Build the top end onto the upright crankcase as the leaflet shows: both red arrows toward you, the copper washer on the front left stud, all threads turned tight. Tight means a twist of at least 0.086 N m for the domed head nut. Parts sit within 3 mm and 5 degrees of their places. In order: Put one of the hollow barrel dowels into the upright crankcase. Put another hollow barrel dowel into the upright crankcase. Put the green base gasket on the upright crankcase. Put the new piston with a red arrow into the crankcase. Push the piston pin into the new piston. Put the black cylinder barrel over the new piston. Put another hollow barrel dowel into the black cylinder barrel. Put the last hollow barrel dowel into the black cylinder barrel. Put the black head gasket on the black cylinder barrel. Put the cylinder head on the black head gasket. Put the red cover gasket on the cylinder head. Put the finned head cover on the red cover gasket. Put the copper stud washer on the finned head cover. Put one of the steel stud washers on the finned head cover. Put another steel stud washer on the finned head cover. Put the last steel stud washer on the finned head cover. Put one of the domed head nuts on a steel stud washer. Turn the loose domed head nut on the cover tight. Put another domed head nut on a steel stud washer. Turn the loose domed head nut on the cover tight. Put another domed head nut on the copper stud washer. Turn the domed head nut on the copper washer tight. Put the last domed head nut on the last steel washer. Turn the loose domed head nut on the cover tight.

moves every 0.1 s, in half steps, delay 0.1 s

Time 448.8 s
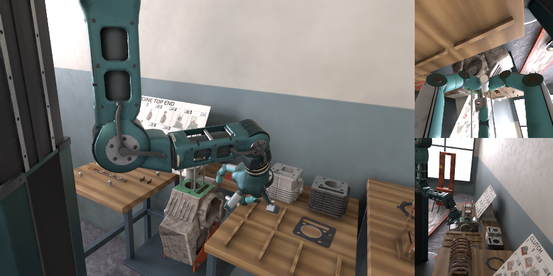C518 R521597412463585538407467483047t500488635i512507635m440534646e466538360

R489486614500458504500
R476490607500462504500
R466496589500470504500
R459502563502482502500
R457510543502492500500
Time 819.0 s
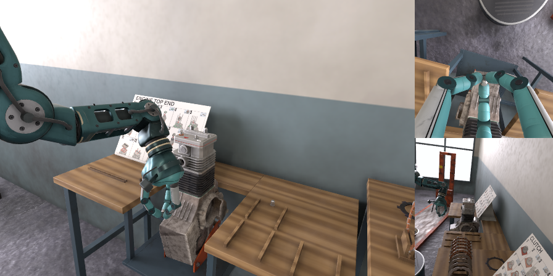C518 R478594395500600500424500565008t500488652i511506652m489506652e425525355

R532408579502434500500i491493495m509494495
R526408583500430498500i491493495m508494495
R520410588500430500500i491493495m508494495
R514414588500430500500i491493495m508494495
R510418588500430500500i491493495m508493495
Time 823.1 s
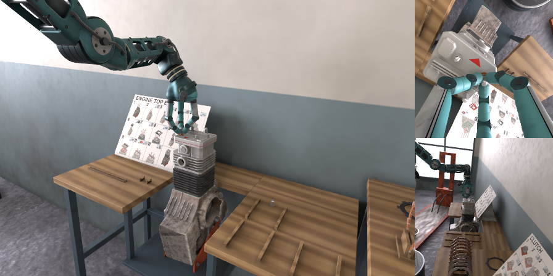C518 R483558450502600503411500545007t500489652i510506651m489506652e438496396

R498498498522614501500i490491493m511491493
R498496498524614503500i490491493m511491493
R500496498522614507500i490491493m511490492
R500496500522612511500i490491493m511490492
R500496500522612515500i490491493m511490492
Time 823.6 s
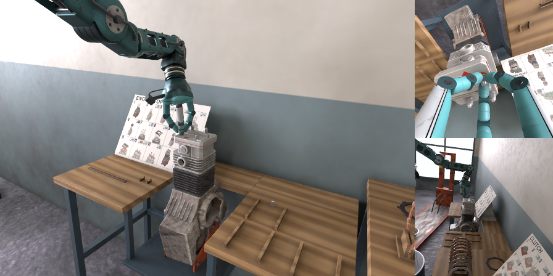C518 R482558450510598516492485599007t500489652i510506651m489506652e445485401

R500496500520612518500i490491493m511490492
R502496500514610522500i490491493m511490492
R502498502509612526500i490491493m511490492
R502498502505612526500i489491493m511490493
R502498502503612524500i489491493m511490493
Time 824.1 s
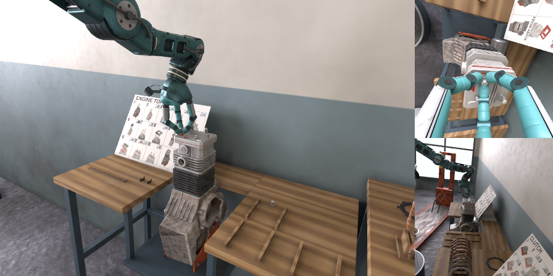C518 R482558450512598518581480556007t500489652i511506652m489506652e453484396

R504498502499614522500i489491493m510490493
R504498502495614522500i489491493m510491493
R504500502492614520500i489491493m510491493
R504502502490614516500i489491493m510491493
R502500500492614510500i490491493m510491493
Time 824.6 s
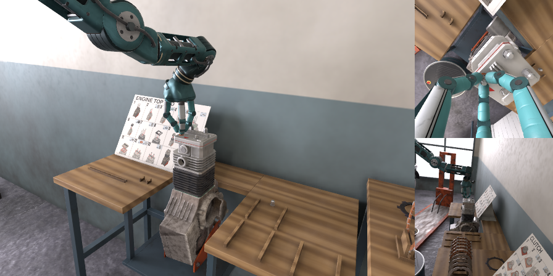C518 R482558450504600505591498459007t500488652i510506652m490506652e455491389

R502500500496614504500i490491493m510490493
R500502498498614502500i490492493m510490493
R500502498500616500500i491492494m510490493
R500500498500616498500i491492494m510490493
R500500498502606498500t500510495i491492494m510490493
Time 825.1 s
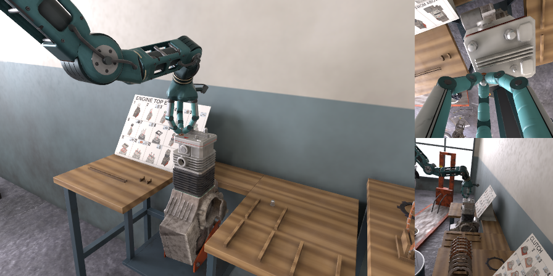C518 R483558450500600499512499401007t500488652i510506651m489506652e445506381

R500500500502568500500i491492494m510490493
R500500500500528500500i491492494m510490493
Ri490492494m510490493
Ri490492494m510490493
Rt500507496i493494495m508492495
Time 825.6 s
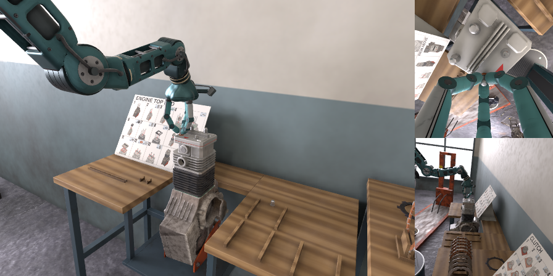C518 R483558450500600500462500408007t500489652i510506651m489506652e440510379

R500500498500498500500t500502499i497498499m503497499
R500498498500488500500t500499500i501500500m499500500
R500498498500450500500t500499500m499501500
R500498498500410500500t500499500i502501500m498501500
R500498500500390502500t500499500
